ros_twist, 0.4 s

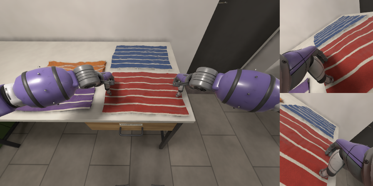R 551 -200 824, 4 5 -100, 100 -3 4, 58, tips 15 10 124, 21 83 125, 4 83 125, -13 84 122. L 562 159 825, 4 -6 -100, -100 3 -4, 57, tips 15 -11 124, 21 -83 125, 4 -83 125, -13 -83 122. Base. Head 0 52. Camera 169 0 1281, 62 0 -79, 0 -100 0

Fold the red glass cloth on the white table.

right_twist: {linear: {x: -0.001, y: 0.000, z: -0.022}, angular: {x: 0.00, y: 0.00, z: 0.00}}
right_gripper: {position: 0.058}
right_thumb: {thumb_x: 0.000, thumb_y: 0.000, thumb_z: 0.000}
right_index: {index_x: 0.000, index_y: 0.000, index_z: 0.000}
right_middle: {middle_x: 0.000, middle_y: 0.000, middle_z: 0.000}
right_ring: {ring_x: 0.000, ring_y: 0.000, ring_z: 0.000}
left_twist: {linear: {x: 0.001, y: 0.001, z: -0.025}, angular: {x: 0.00, y: 0.00, z: 0.00}}
left_gripper: {position: 0.058}
left_thumb: {thumb_x: 0.000, thumb_y: 0.000, thumb_z: 0.000}
left_index: {index_x: 0.000, index_y: 0.000, index_z: 0.000}
left_middle: {middle_x: 0.000, middle_y: 0.000, middle_z: 0.000}
left_ring: {ring_x: 0.000, ring_y: 0.000, ring_z: 0.000}
cmd_vel: {linear: {x: 0.000, y: 0.000}, angular: {z: 0.000}}
head: {pan: 0.00, tilt: 0.00}
